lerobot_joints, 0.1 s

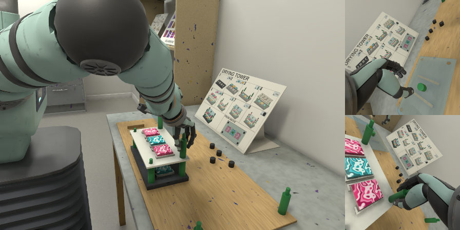R joints 107 80 -114 127 60 -42 82, 475 -205 130, 2 1 -100, 92 39 2, 18, tips 12 24 105, 21 54 106, 5 54 106. L joints 78 63 -70 96 86 -58 44, 593 183 132, 0 0 -100, -89 46 0, 37, tips 13 -15 104, 20 -64 105, 5 -64 105. Torso joints 228. Base. Camera 228 -714 450, 35 86 -37, 93 -37 3
{"right_j1.pos": 107.2, "right_j2.pos": 79.6, "right_j3.pos": -113.8, "right_j4.pos": 126.7, "right_j5.pos": 60.1, "right_j6.pos": -42.2, "right_j7.pos": 81.6, "right_grip.pos": 22, "right_thumb_x.pos": 11.8, "right_thumb_y.pos": 23.8, "right_thumb_z.pos": 104.8, "right_index_x.pos": 20.7, "right_index_y.pos": 53.6, "right_index_z.pos": 105.6, "right_middle_x.pos": 4.9, "right_middle_y.pos": 54.2, "right_middle_z.pos": 105.8, "left_j1.pos": 77.7, "left_j2.pos": 63.0, "left_j3.pos": -69.9, "left_j4.pos": 95.7, "left_j5.pos": 86.2, "left_j6.pos": -58.1, "left_j7.pos": 44.2, "left_grip.pos": 45, "left_thumb_x.pos": 12.7, "left_thumb_y.pos": -14.6, "left_thumb_z.pos": 104.2, "left_index_x.pos": 19.8, "left_index_y.pos": -63.7, "left_index_z.pos": 105.2, "left_middle_x.pos": 5.5, "left_middle_y.pos": -63.9, "left_middle_z.pos": 104.8, "t1.pos": 228.4, "forward.pos": 0.0, "left.pos": 0.0, "turn_left.pos": 0.0}

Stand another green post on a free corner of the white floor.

{"right_j1.pos": 109.1, "right_j2.pos": 80.4, "right_j3.pos": -114.0, "right_j4.pos": 127.3, "right_j5.pos": 62.8, "right_j6.pos": -42.7, "right_j7.pos": 80.1, "right_grip.pos": 35, "right_thumb_x.pos": 11.8, "right_thumb_y.pos": 16.8, "right_thumb_z.pos": 104.8, "right_index_x.pos": 20.7, "right_index_y.pos": 61.6, "right_index_z.pos": 105.6, "right_middle_x.pos": 4.9, "right_middle_y.pos": 61.2, "right_middle_z.pos": 105.8, "left_j1.pos": 77.7, "left_j2.pos": 63.0, "left_j3.pos": -69.9, "left_j4.pos": 95.7, "left_j5.pos": 86.2, "left_j6.pos": -58.1, "left_j7.pos": 44.2, "left_grip.pos": 45, "left_thumb_x.pos": 12.8, "left_thumb_y.pos": -14.3, "left_thumb_z.pos": 104.2, "left_index_x.pos": 19.8, "left_index_y.pos": -63.3, "left_index_z.pos": 105.3, "left_middle_x.pos": 5.4, "left_middle_y.pos": -64.1, "left_middle_z.pos": 104.9, "t1.pos": 228.4, "forward.pos": 0.1, "left.pos": 0.0, "turn_left.pos": 0.0}
